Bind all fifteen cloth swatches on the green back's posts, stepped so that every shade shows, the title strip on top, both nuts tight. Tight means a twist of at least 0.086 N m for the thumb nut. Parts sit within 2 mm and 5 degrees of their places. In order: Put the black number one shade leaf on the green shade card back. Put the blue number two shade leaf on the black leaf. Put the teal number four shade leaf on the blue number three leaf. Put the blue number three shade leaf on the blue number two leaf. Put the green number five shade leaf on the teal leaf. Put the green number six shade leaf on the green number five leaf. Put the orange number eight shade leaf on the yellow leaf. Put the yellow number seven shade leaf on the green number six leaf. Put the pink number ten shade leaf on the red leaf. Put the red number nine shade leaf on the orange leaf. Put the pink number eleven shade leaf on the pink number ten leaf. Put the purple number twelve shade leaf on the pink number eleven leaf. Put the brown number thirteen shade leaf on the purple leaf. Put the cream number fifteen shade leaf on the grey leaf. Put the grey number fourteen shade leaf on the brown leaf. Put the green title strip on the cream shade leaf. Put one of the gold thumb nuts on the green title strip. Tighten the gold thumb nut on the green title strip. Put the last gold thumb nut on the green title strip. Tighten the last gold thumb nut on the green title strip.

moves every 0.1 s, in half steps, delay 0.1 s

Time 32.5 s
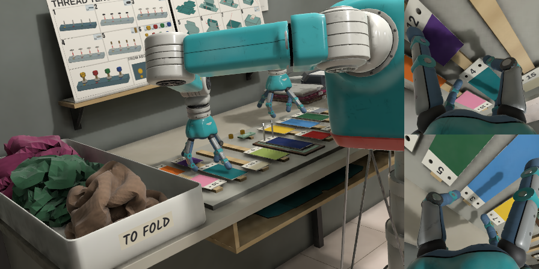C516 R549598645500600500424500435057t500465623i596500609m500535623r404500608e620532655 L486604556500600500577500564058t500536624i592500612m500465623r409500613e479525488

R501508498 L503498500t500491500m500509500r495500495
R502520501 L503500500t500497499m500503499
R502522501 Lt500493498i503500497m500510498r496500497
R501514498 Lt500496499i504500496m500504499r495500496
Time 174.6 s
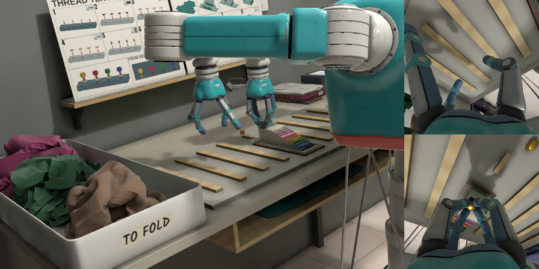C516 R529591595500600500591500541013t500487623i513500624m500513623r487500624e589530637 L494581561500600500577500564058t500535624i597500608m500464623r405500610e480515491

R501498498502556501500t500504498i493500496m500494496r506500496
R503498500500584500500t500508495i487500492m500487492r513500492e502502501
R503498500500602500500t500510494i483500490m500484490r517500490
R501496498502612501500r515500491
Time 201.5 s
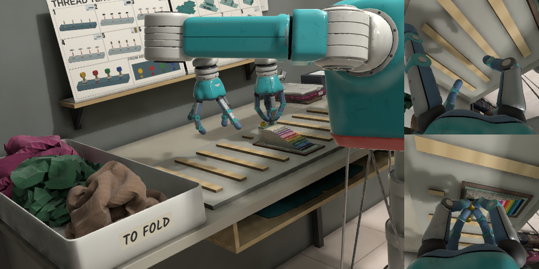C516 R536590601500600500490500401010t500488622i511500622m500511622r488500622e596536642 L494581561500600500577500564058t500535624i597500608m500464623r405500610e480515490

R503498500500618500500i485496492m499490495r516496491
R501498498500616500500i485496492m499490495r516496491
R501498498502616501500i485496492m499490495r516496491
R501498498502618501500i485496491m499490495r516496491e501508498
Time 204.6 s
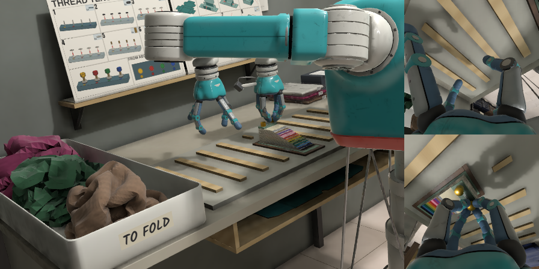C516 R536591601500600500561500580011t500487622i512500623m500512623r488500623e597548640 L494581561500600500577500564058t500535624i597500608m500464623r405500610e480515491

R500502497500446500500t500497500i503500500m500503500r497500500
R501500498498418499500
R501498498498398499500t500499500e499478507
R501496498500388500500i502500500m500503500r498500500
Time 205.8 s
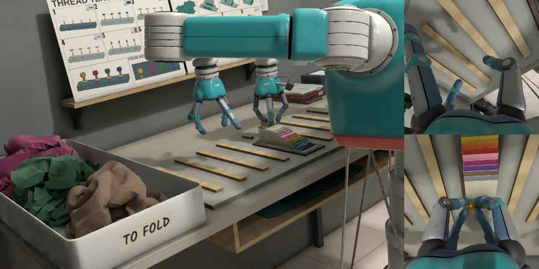C516 R536591601500600500400500492021t500483623i518500623m500517623r482500623e597539642 L494581561500600500577500564058t500535624i597500608m500464623r405500610e480515491

R503498500500386500500
R501496498500386500500
R501496498498386499500
R501498498500386500500m500501501
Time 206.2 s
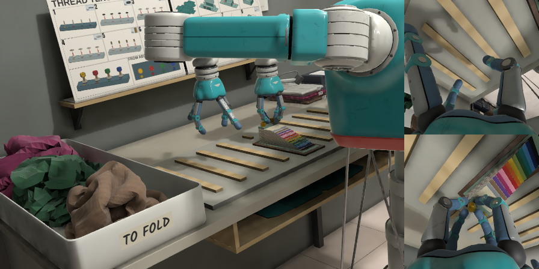C516 R536591601500600499441500420021t500482623i518500623m500517623r482500623e596536642 L494581561500600500577500564058t500535624i597500608m500464623r405500610e480515490

R501498498500384500500
R501496498501384498500
R500496500501386498500
R501498498500384500500
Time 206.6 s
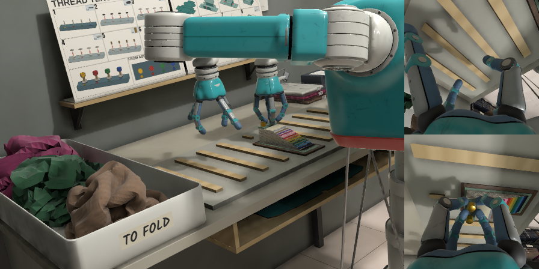C516 R536591601500600500523500403022t500482623i518500623m500518623r482500623e596534642 L494581561500600500577500564058t500535624i597500608m500464623r405500610e480515490

R503498500498384499500
R503496500498386499500e497484500
R501498498500386500500r499500500
R501498498500384500500
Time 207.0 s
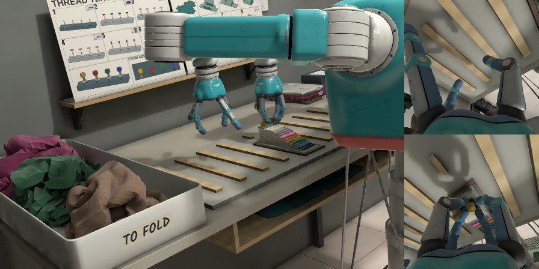C516 R536591601500600500589500454022t500482623i518500623m500518623r483500623e596532643 L494581561500600500577500564058t500535624i597500608m500464623r405500610e480515490

R501496498500384500500
R501496498500384500500
R501498498500390500500
R501498498500430500500
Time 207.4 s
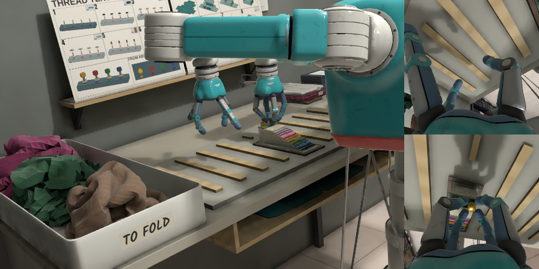C516 R536591601500600500593500537022t500482623i518500623m500518623r482500623e596531643 L494581561500600500577500564058t500535624i597500608m500464623r405500610e480515490

R501496498500472500500
hold
hold
R502498501500504500500t500503500i497500500m500496500r503500500
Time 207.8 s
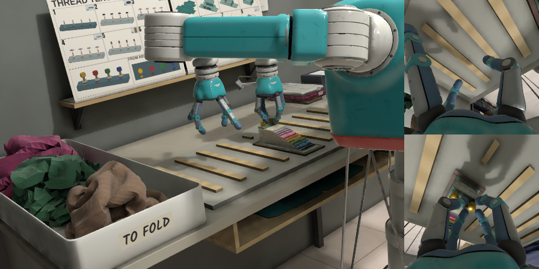C516 R536591601500600500588500548022t500482623i518500623m500518623r482500623e596531643 L494581561500600500577500564058t500535624i597500608m500464623r405500610e480515490

R502498501500506500500t500505500i495500500m500494500r505500500
R501498498500510500500r505500500
R501498498500518500500t500505500i495500500m500494500r505500500
R501498498500536500500t500505500i495500500r505500500
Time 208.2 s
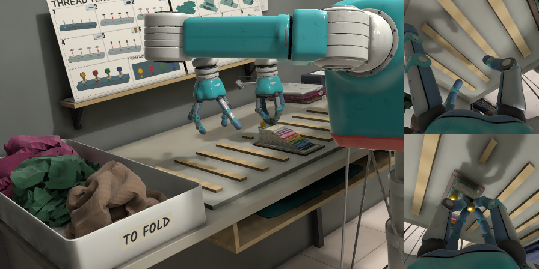C516 R536591601500600500592500540013t500487623i513500623m500513624r487500623e596531643 L494581561500600500577500564058t500535624i597500608m500464623r405500610e480515490

R501496498500556500500t500502499i497500498m500495497r504500498
R501498498500582500500t500506496i491500494m500489493r510500494e498498499
R501498498500604500500t500510493i485500490m500483489r515500490
R501496498502614501500r515500490
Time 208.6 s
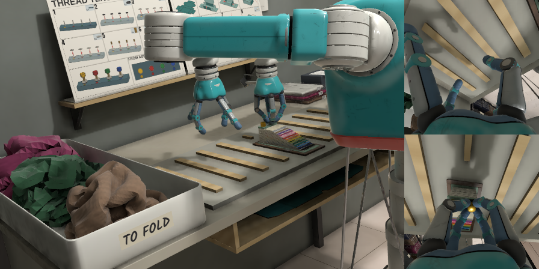C516 R536591601500600500599500483009t500488623i511500622m500511623r488500623e596531643 L494581561500600500577500564058t500535624i597500608m500464623r405500610e480515491

R501496498502614501500t500510494i486500492r515500491
R501494498502614501500r514500492
R501494498502614501500
R501496498502614501500
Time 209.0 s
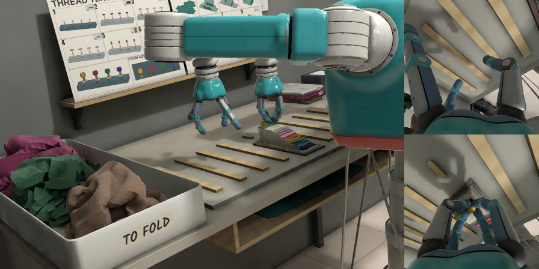C516 R536591601500600500552500414009t500489622i511500622m500511623r489500622e596533642 L494581561500600500577500564058t500535624i597500608m500464623r405500610e480515491

R502496501499614502500
R502496501499616502500e500502500
R503496500502616501500
R501494498502614501500
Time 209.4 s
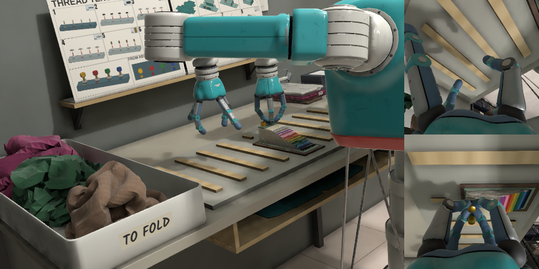C516 R536591601500600500480500402009t500489622i511500622m500511623r489500622e596535643 L494581561500600500577500564058t500535624i597500608m500464623r405500610e480515491

R501496498500614500500t500506497i491500496m500489495r509500496
R501496498500614500500
R501496498502614501500
R501496498502614501500m500489494r510500495
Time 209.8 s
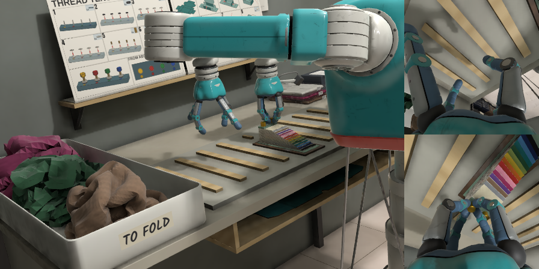C516 R536591601500600500408500461010t500488622i511500622m500511623r488500623e596538642 L494581561500600500577500564058t500535624i597500608m500464623r405500610e480515490

R501496498500614500500
R501496498499614502500
R501496498502614501500e503508500
R503496500502612501500
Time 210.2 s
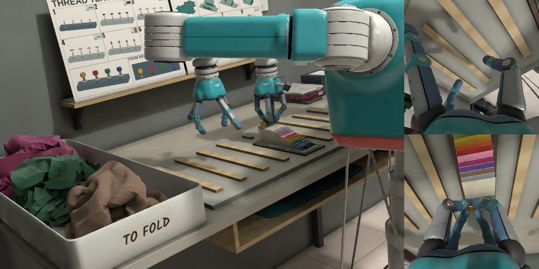C516 R536591601500600500410500544010t500488622i511500622m500511623r488500623e597540642 L494581561500600500577500564058t500535624i597500608m500464623r405500610e480515490

R501496498502614501500
R501496498500616500500
R501496498499614502500
R501496498500614503500
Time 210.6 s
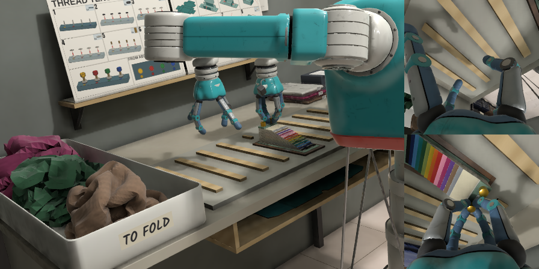C516 R536591601500600500475500597010t500488622i511500622m500511623r488500623e597544641 L494581561500600500577500564058t500535624i597500608m500464623r405500610e480515490

R504496498502614501500e501514496
R503496497500614500500
R501496498500604500500
R501496498502566501500
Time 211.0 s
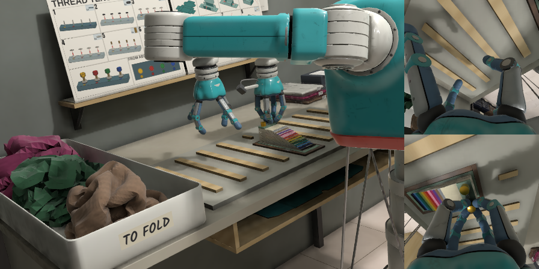C516 R536591601500600500554500584010t500488623i511500622m500511623r488500623e597548640 L494581561500600500577500564058t500535624i597500608m500464623r405500610e480515491

hold
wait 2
R501496498500500500500
Rt500506497i493499497m500492496r508499496
R501496498500496500500t500502499i498500499m500497499r503500499
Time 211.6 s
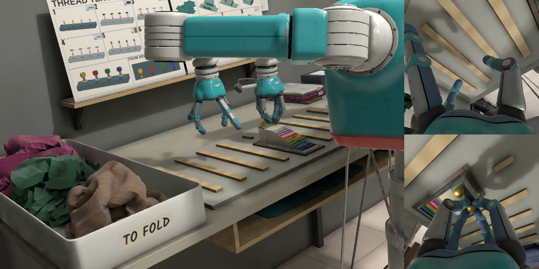C516 R536592601500600500563500578010t500488623i511500622m500511623r488500623e597548639 L494581561500600500577500564058t500535624i597500608m500464623r405500610e480515491

R501494498500488500500t500499500i501500500m500501500r499500500
R501494498500466500500t500498500i502500500m500502500r498500500
R501494498500444500500t500497500i503500500m500503500r497500500
R503496500500416500500e499480507
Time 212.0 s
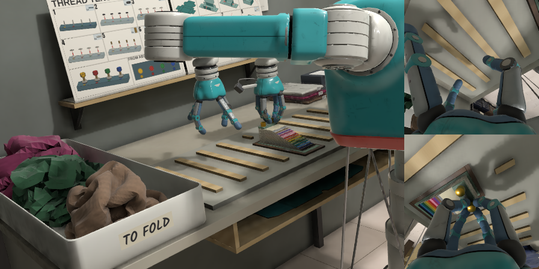C516 R536591601500600500548500588014t500486623i513500623m500514624r486500623e597547640 L494581561500600500577500564058t500535624i597500608m500464623r405500610e480515491

R503498500498396499500
R500496500498388499500m500502500r499500500
R500498500498386499500t500499500i501500500r499500500
R501498498500384500500r499500500
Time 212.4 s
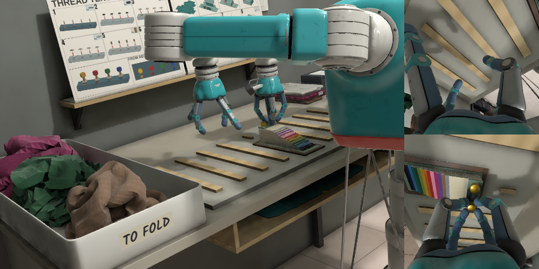C516 R536591601500600500474500597018t500485623i515500623m500515624r485500623e597543641 L494581561500600500577500564058t500535624i597500608m500464623r405500610e480515491

R503498500500384500500i501500500r499500500
R501496498500384500500
R501496498501384498500e497480503
R501496498501384498500
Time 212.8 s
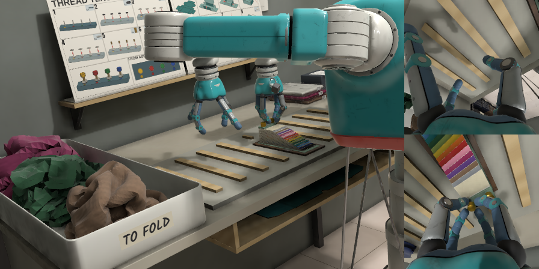C516 R536591601500600500410500543019t500484623i516500623m500516624r484500623e597540642 L494581561500600500577500564058t500535624i597500608m500464623r405500610e480515491

R501498498498384499500
R503498500498384499500
R500496500500386500500
R501496498500384500500
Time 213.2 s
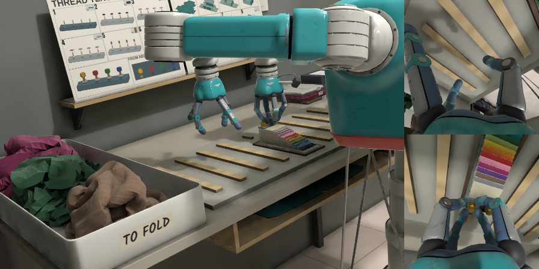C516 R536591601500600500405500469019t500484623i516500623m500516624r484500623e597538642 L494581561500600500577500564058t500535624i597500608m500464623r405500610e480515491

R501498498500386500500
R501498498500386500500
R501496498501386498500e499486502
R501496498501384498500
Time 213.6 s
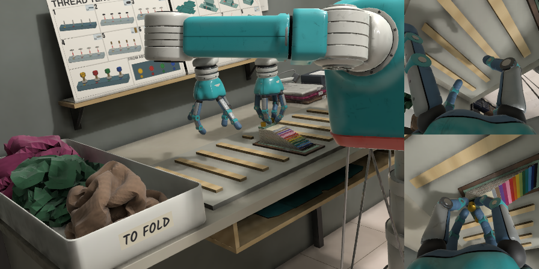C516 R536591601500600500472500404019t500484623i516500623m500516624r484500623e596535642 L494581561500600500577500564058t500535624i597500608m500464623r405500610e480515491

R500498500498386499500
R502498501498384499500
R503496500500384500500
R503496497500386500500e497484500
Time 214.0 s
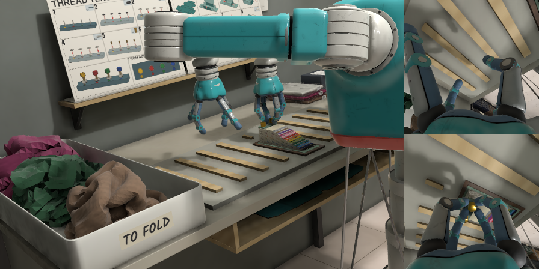C516 R536591601500600500555500416019t500484623i516500623m500516624r484500623e596533643 L494581561500600500577500564058t500535624i597500608m500464623r405500610e480515491

R501498498500384500500
R500498500500386500500
R501496498500386500500
R501496498500386500500
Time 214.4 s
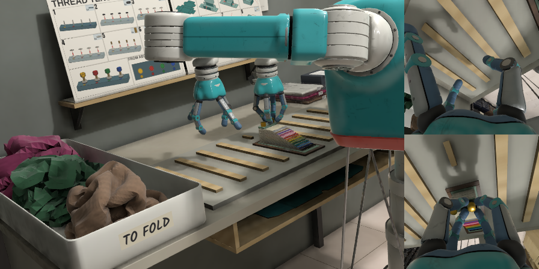C516 R536591601500600500599500487019t500484623i516500623m500516624r484500623e596531643 L494581561500600500577500564058t500535624i597500608m500464623r405500610e480515491

R501498498500392500500
R503498500500432500500
R503498500500476500500
hold
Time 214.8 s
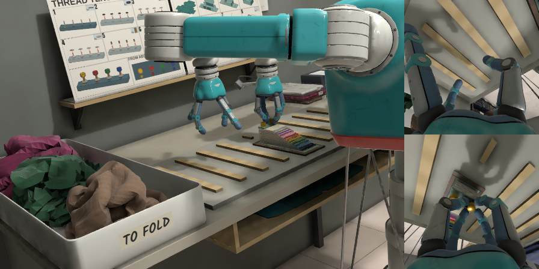C516 R536591601500600500589500546019t500484623i516500623m500516624r484500623e596531643 L494581561500600500577500564058t500535624i597500608m500464623r405500610e480515491

hold
R501496498500502500500t500503500i496500500m500495499r504500500
R501496498500504500500t500504500i495500500m500494499r505500500
R501496498500510500500t500504500m500494500r505500500
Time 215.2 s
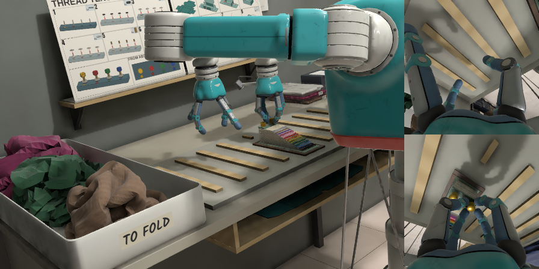C516 R536591601500600500589500546014t500486623i514500623m500514623r486500623e596531643 L494581561500600500577500564058t500535624i597500608m500464623r405500610e480515490

R501498498500518500500t500504500i495500500m500495500r505500500
R501498498500536500500t500502499i497500498m500496498r504500498
R501498498500558500500t500506497i490500495m500490494r510500494
R501498498500582500500t500509495i486500492m500485491r515500491e498500499
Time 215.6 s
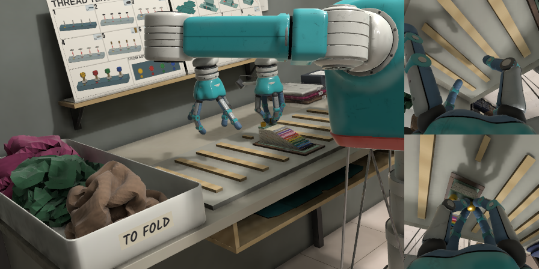C516 R536591601500600500598500521011t500487623i512500623m500512623r488500623e596531643 L494581561500600500577500564058t500535624i597500608m500464623r405500610e480515490

R501496498502602501500t500507496i489500494m500489493r511500493
R501496498502612501500r511500494
R501496498500614500500m500490494
R500494500500614500500r510500495
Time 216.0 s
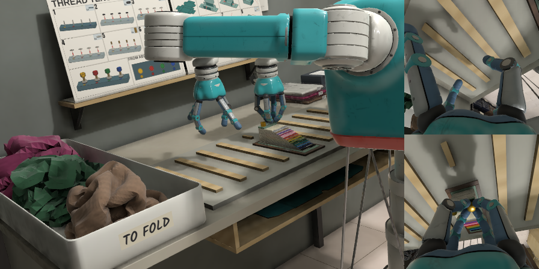C516 R536591601500600500583500444010t500488622i511500623m500511622r488500623e596532643 L494581561500600500577500564058t500535624i597500608m500464623r405500610e480515491

R501496498502614501500
R501496498502616501500e500504500
R501496498502614501500
R501496498500614500500
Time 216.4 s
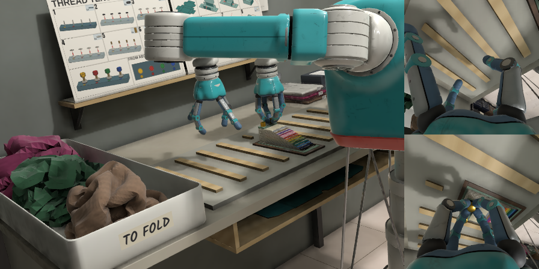C516 R536591601500600500522500403010t500488622i511500623m500511622r488500623e596534643 L494581561500600500577500564058t500535624i597500608m500464623r405500610e480515491

R501496498499614502500
R503496500502616501500
R503496500502616501500
R501496498502614501500e503508500
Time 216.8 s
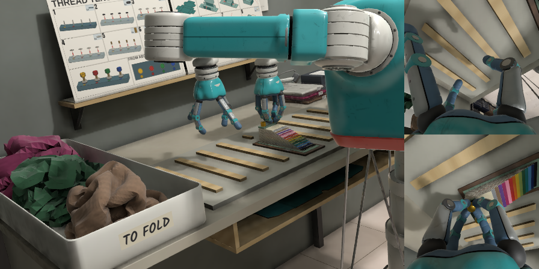C516 R536591601500600500432500427010t500488622i511500623m500511622r488500623e596537642 L494581561500600500577500564058t500535624i597500608m500464623r405500610e480515490

R501496498500612500500
R501494498500614500500
R501496498502614501500
R501496498500614503500e504510501
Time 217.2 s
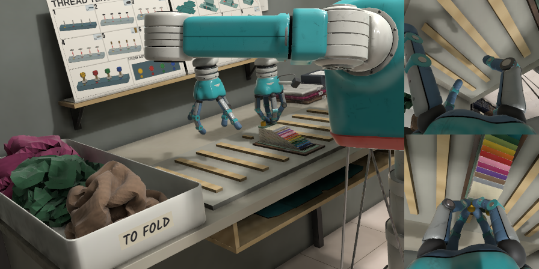C516 R536591601500600500400500502010t500488622i511500623m500511622r488500623e596539642 L494581561500600500577500564058t500535624i597500608m500464623r405500610e480515491

R501496498500614503500
R503496500500616500500
R501496498500614500500
R501496498502614501500
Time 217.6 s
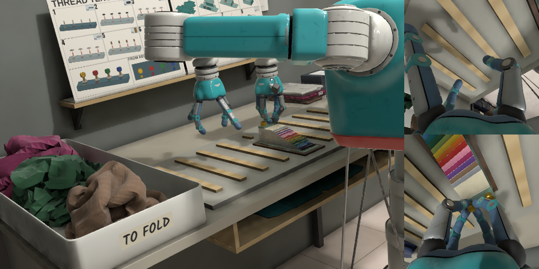C516 R536591601500600500436500577010t500488622i511500622m500511622r488500623e597542641 L494581561500600500577500564058t500535624i597500608m500464623r405500610e480515491

R501496498502614501500e501510498
R501496498500614503500
R501496498502614501500
R501496498500612500500
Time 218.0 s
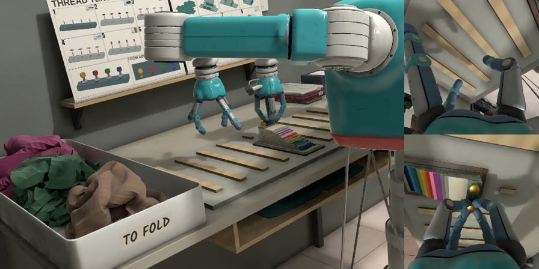C516 R536591601500600500517500599010t500488622i511500623m500511622r488500623e597545640 L494581561500600500577500564058t500535624i597500608m500464623r405500610e480515490

R501496498499604502500
R503496500502568501500
hold
R501496498500504500500
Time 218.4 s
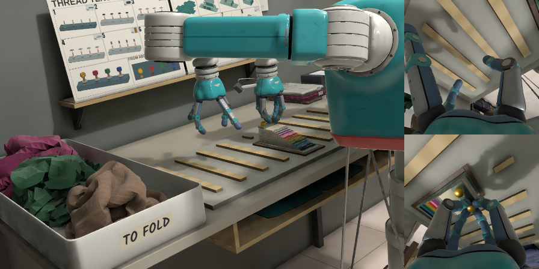C516 R536591601500600500563500578010t500488622i511500622m500511622r488500623e597548640 L494581561500600500577500564058t500535624i597500608m500464623r405500610e480515490

hold
hold
R501496498500496500500t500505497i493500496m500492496r508500496
R501494498500488500500t500502499i497500499m500497499r503500499
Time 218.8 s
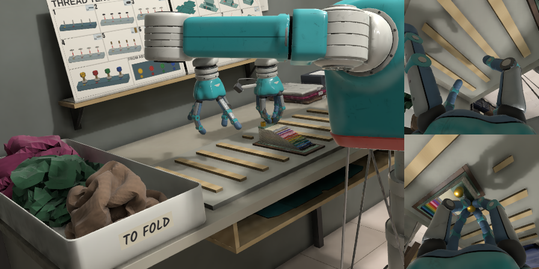C516 R536591601500600500562500578010t500488622i511500623m500511622r488500623e597548640 L494581561500600500577500564058t500535624i597500608m500464623r405500610e480515490

R501494498500466500500t500499500i501500500m500501500r499500500
R501494498500444500500t500498500i502500500m500502500r498500500e501482506
R501496498500418500500t500497500i503500500m500503500r497500500
R501496498500396500500
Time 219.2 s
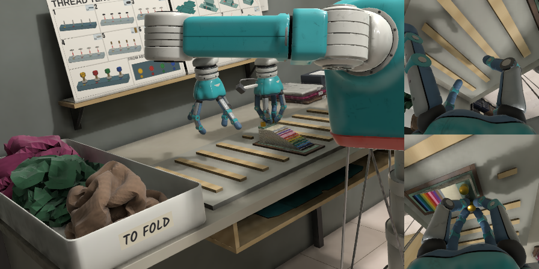C516 R536591601500600500525500597015t500486623i514500623m500514623r486500623e597545640 L494581561500600500577500564058t500535624i597500608m500464623r405500610e480515491

R503498500500388500500
R503496500498386499500i502500500r498500500
R501496498500384497500t500499500m500501500
R501498498500384500500m500502500
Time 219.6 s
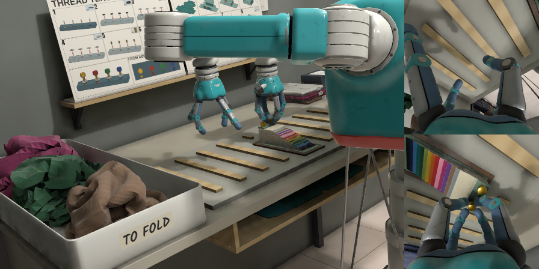C516 R536591601500600500443500582018t500484623i516500623m500515623r484500623e597542641 L494581561500600500577500564058t500535624i597500608m500464623r405500610e480515491

R501498498500386500500i501500500
R503498500500384500500e499480504
R500496500498386499500
R501496498500386497500
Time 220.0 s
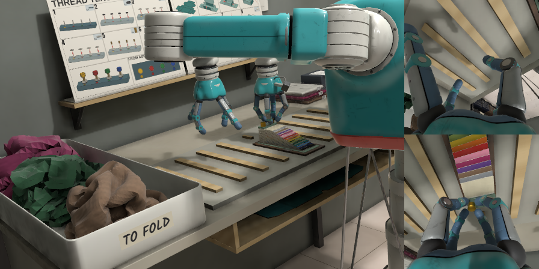C516 R536591601500600500401500511020t500483623i517500623m500517623r483500623e597538642 L494581561500600500577500564058t500535624i597500608m500464623r405500610e480515491

R501496498500386500500
R501498498500384500500
R501498498500384500500
R501496498500384500500
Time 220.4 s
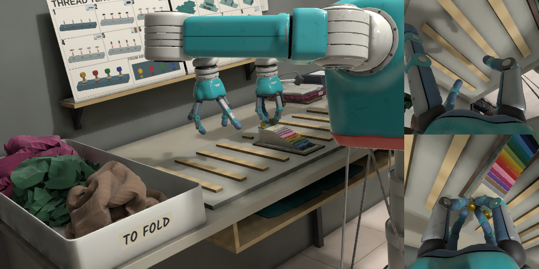C516 R536591601500600500420500440020t500483623i517500623m500517623r483500623e596537642 L494581561500600500577500564058t500535624i597500608m500464623r405500610e480515491

R501498498500386500500
R503498500501386498500
R503496500501386498500
R500496500498386499500e499486502
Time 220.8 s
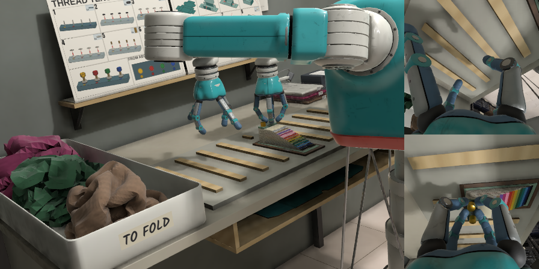C516 R536591601500600500504500400020t500483623i517500623m500517623r483500623e596534643 L494581561500600500577500564058t500535624i597500608m500464623r405500610e480515491

R500498500498386499500
R501498498500386500500
R501496498500384500500
R501496498500384500500r499500500
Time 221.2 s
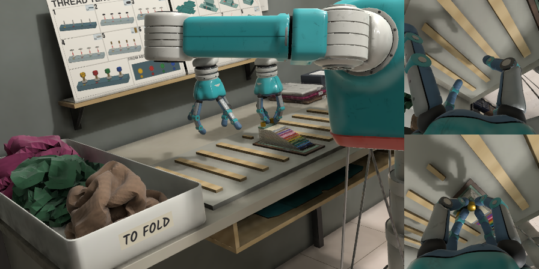C516 R536591601500600500579500438020t500483623i517500623m500517623r483500623e596532643 L494581561500600500577500564058t500535624i597500608m500464623r405500610e480515491

R501498498500386500500
R501498498500386500500
R501496498500384500500
R501496498500392500500e496486499
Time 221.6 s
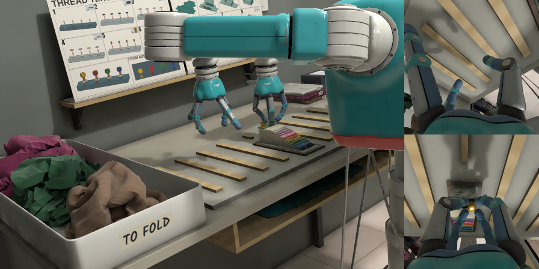C516 R536591601500600500598500520020t500483623i517500623m500517623r483500623e596531643 L494581561500600500577500564058t500535624i597500608m500464623r405500610e480515491

R503498500500434500500
R503498500500474500500
hold
hold
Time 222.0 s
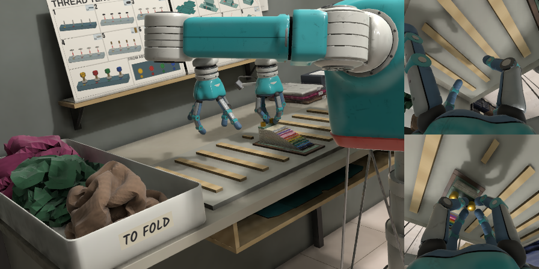C516 R536591601500600500588500548020t500483623i517500623m500517623r483500623e596530643 L494581561500600500577500564058t500535624i597500608m500464623r405500610e480515490

R501496498500504500500t500503500i496500500m500497500r504500500
R501496498500506500500t500504500m500496500r505500500
R501496498500510500500i495500500m500496500
R501498498500518500500t500504500i495500500m500495500r505500500
